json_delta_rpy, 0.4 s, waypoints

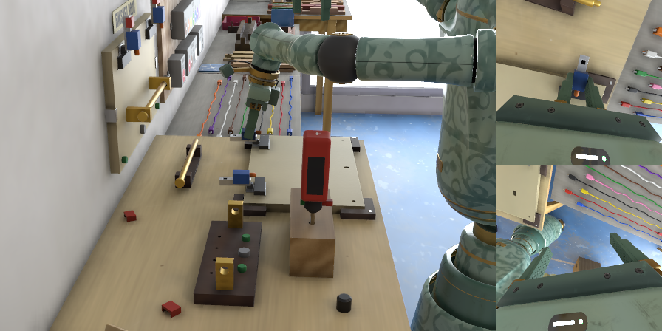R 436 -344 281, -1 1 -100, 57 -82 -1, 110. L 572 -91 51, 22 0 -98, 2 -100 0, 23. Base. Camera 473 1430 593, 6 -92 -38, -100 -7 0

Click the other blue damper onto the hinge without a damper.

{"right": {"position": {"x": 1.8, "y": -0.3, "z": -0.1}, "rotation": {"roll": 0.0, "pitch": 0.1, "yaw": 0.0}}, "left": {"position": {"x": -0.5, "y": 0.3, "z": -1.2}, "rotation": {"roll": 0.1, "pitch": 0.7, "yaw": 0.0}, "grip": 0.34}, "base": {"forward": -0.1, "left": -0.1, "turn_left": 0.0}}
